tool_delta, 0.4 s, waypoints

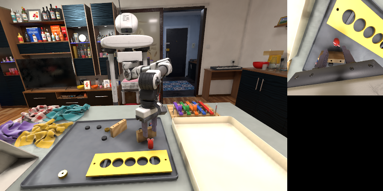R 13 331 481, 0 100 0, -71 0 -71, 44. Base. Camera 411, -1 33 95, 100 4 0

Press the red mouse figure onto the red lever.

R510509527499501501500 B500500500
